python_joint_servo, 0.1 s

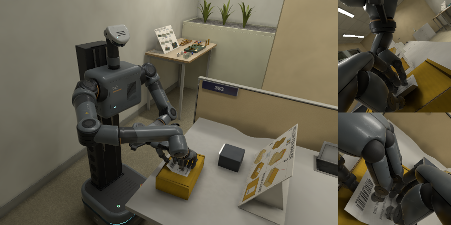R joints 69 50 -65 88 111 -63 -52, 591 -62 90, 0 1 -100, -8 100 1, 15, tips 17 33 122, 25 64 123, 6 65 124, -14 68 121. L joints 39 9 -71 96 -34 -99 85, 533 -82 105, 56 15 -82, -80 -17 -58, 19, tips 17 -28 124, 25 -64 124, 6 -64 125, -14 -64 121. Torso joints 549. Base. Camera 1045 -814 875, -52 70 -49, 78 62 5
right.servo_j([1.197, 0.875, -1.138, 1.528, 1.940, -1.094, -0.913])
right.gripper.move(0.015)
right.move_thumb(0.017, 0.033, 0.122)
right.move_index(0.025, 0.064, 0.123)
right.move_middle(0.006, 0.065, 0.124)
right.move_ring(-0.014, 0.068, 0.121)
left.servo_j([0.678, 0.151, -1.235, 1.673, -0.591, -1.726, 1.478])
left.gripper.move(0.019)
left.move_thumb(0.017, -0.028, 0.124)
left.move_index(0.025, -0.064, 0.124)
left.move_middle(0.006, -0.064, 0.125)
left.move_ring(-0.014, -0.064, 0.121)
torso.move(0.549)
base.move(0.000, 0.000, 0.000)

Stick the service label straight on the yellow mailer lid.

right.servo_j([1.187, 0.867, -1.147, 1.514, 1.937, -1.093, -0.925])
right.gripper.move(0.024)
right.move_thumb(0.016, 0.026, 0.124)
right.move_index(0.025, 0.066, 0.124)
right.move_middle(0.006, 0.067, 0.124)
right.move_ring(-0.015, 0.068, 0.121)
left.servo_j([0.670, 0.127, -1.191, 1.697, -0.519, -1.746, 1.432])
left.move_ring(-0.015, -0.064, 0.121)
